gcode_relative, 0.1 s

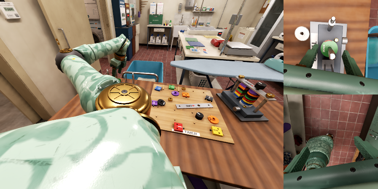R 444 -281 175, 0 0 -100, 0 -100 0, 110. L 4 753 138, -28 17 -94, 51 86 1, 60. Base. Head 83 38. Camera 96 86 476, 9 78 -62, 99 -12 0

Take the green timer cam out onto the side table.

T2 G91 G1 X-0.3 Y-0.3 Z-12.3 A0.6 B1.4 C0.0 S59.7
